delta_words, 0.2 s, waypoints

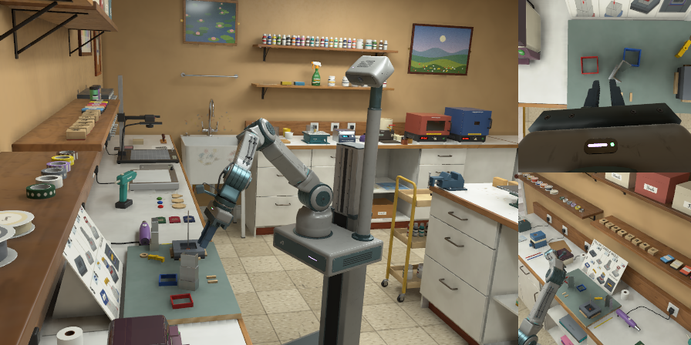R -149 551 1380, -44 89 -14, -34 -1 94, 18. Camera 737, 1 23 97, 100 -4 0

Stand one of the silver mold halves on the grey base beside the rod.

R left 12 away 5 cw 9
